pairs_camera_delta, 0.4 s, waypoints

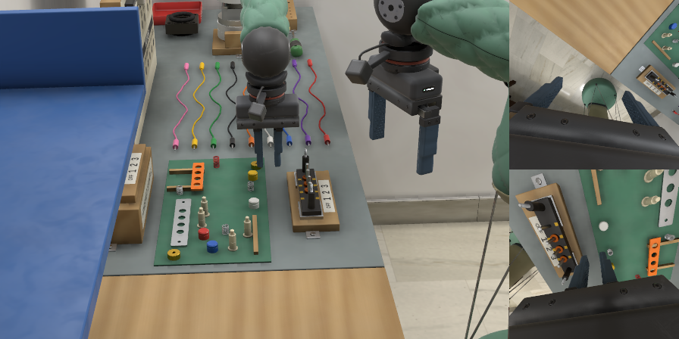R 26 -19 1564, 3 88 47, -100 4 0, 21. L 201 -31 1173, 3 88 47, -41 -42 81, 110. Camera 790, -2 -88 -47

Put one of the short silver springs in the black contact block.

R: position x=-34 y=+25 z=+38 rotation rx=+0.1 ry=-0.2 rz=+0.3 | L: position x=+1 y=-1 z=+0 rotation rx=+0.1 ry=+0.0 rz=+0.0
